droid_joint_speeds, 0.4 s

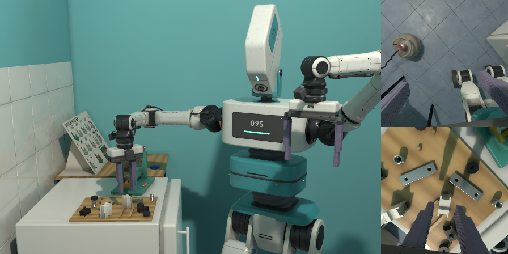R joints 35 86 -31 113 -91 95 136, 361 -443 83, 0 0 -100, -93 37 0, 38. L joints -12 137 35 111 -42 87 -140, 353 263 299, 0 0 -100, 0 -100 0, 128. Torso joints 355. Base. Camera 1494 613 607, -82 -55 -18, -55 83 -1

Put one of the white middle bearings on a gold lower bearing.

[-0.04, 0.01, -0.03, 0.00, -0.03, -0.07, 0.00, 0.70, 0.00, 0.00, 0.00, 0.00, 0.00, 0.00, 0.00, 0.00, 0.000, 0.000, 0.000, 0.000]
